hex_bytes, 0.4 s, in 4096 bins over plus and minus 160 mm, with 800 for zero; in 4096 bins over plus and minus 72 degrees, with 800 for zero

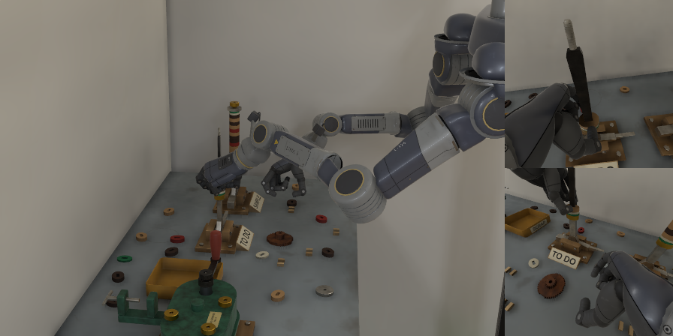R 91 703 1697, -1 87 -50, -100 1 4, 25, tips 16 19 107, 16 74 107, 6 44 74, -10 41 66, -21 39 59. L -78 642 1606, -4 87 50, 100 0 9, 17, tips 18 -25 107, 17 -67 108, 6 -45 63, -10 -43 56, -22 -42 51. Base. Camera 782, 0 34 94, 100 -1 0

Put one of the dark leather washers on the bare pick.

800800800800800800BED800800800800800800800800800800800800800800800800800800800800800BAB7F78367F67FC7AA7F280080384F7FE80A8447F680482D800800800
